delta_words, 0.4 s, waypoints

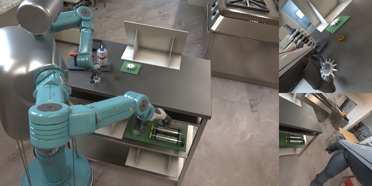R 117 707 601, 0 100 0, 88 0 47, 96, tips 15 -12 123, 21 106 124, 4 106 125. L -192 897 1132, 0 100 0, -24 0 -97, 36, tips 15 -12 110, 15 -83 111, 6 -44 74. Base. Camera 904, 6 66 75, 100 -9 0

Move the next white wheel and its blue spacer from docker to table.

R right 0 L right 6 up 132 away 33 tipright 1 close 2t500499500i501503500m500500500 B500500500
